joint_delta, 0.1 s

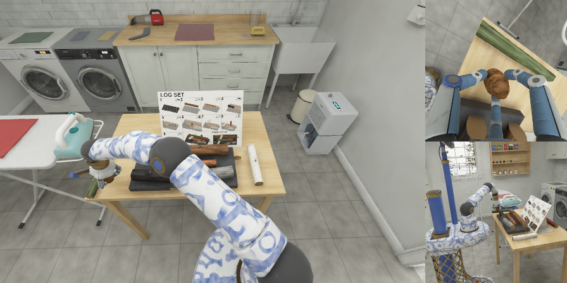R joints -44 64 27 57 -32 44 73, 442 589 75, 17 30 -94, 98 -4 17, 37, tips 0 -26 146, 22 13 146, -24 13 146. Torso joints 568. Base. Head -2 49. Camera 18 148 770, 66 -3 -75, -4 -100 0

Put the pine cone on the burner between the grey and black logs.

R505491504508502502494485t500509497i488494495m514493495 B500500500 E499500
